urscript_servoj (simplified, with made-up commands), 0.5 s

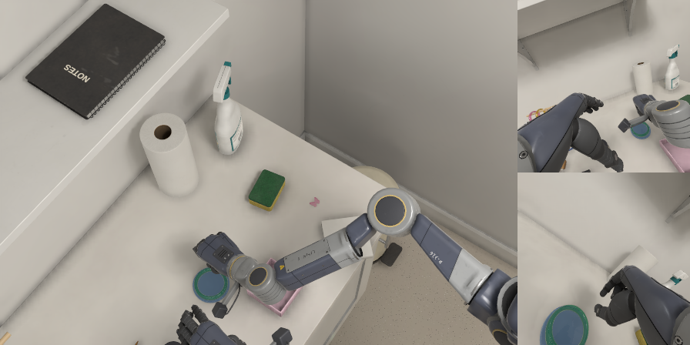R joints 7 89 -117 61 31 -52 100, 719 -42 85, 41 -5 -91, 91 -10 41, 7, tips 15 31 124, 15 62 125, 7 45 72, -10 41 63, -22 40 58. L joints 25 50 -38 113 26 -90 43, 548 101 259, 32 -35 -88, -95 -7 -32, 96, tips 15 12 123, 21 -106 124, 4 -106 125, -13 -107 122, -28 -104 102. Torso joints 635. Camera 211 310 1523, 33 -37 -87, -81 -59 -5
right: servoj([0.1157, 1.5462, -2.0464, 1.0676, 0.5415, -0.9066, 1.7379])
right: rq_move(236)
right: set_thumb([0.015, 0.031, 0.124])
right: set_index([0.015, 0.062, 0.125])
right: set_middle([0.007, 0.045, 0.072])
right: set_ring([-0.010, 0.041, 0.063])
right: set_little([-0.022, 0.040, 0.058])
left: servoj([0.4394, 0.8779, -0.6618, 1.9790, 0.4473, -1.5634, 0.7454])
left: rq_move(0)
left: set_thumb([0.015, 0.012, 0.123])
left: set_index([0.021, -0.106, 0.124])
left: set_middle([0.004, -0.106, 0.125])
left: set_ring([-0.013, -0.107, 0.122])
left: set_little([-0.028, -0.104, 0.102])
set_torso([0.635])

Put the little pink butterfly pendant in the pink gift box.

right: servoj([0.1147, 1.5459, -2.0453, 1.0650, 0.5449, -0.9062, 1.7337])
right: rq_move(163)
right: set_thumb([0.015, 0.006, 0.126])
right: set_index([0.014, 0.089, 0.127])
right: set_middle([0.006, 0.043, 0.074])
right: set_ring([-0.010, 0.041, 0.065])
right: set_little([-0.022, 0.039, 0.059])
